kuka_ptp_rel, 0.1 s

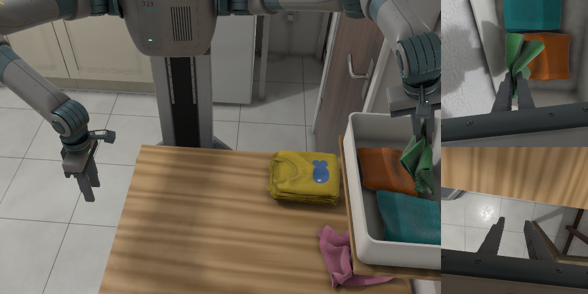R joints 112 30 -125 99 103 -63 -26, 642 -180 192, 7 0 -100, 100 -6 7, 42. L joints 124 44 -125 49 94 -101 -7, 675 636 441, -6 34 -94, -7 -94 -33, 10. Torso joints 725. Base. Camera 1388 198 1184, -68 -2 -74, -2 100 -1

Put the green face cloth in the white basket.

L: PTP_REL {A1 0.29, A2 0.15, A3 -0.69, A4 1.36, A5 0.54, A6 0.42, A7 1.11}
L: GRIP(5.3)
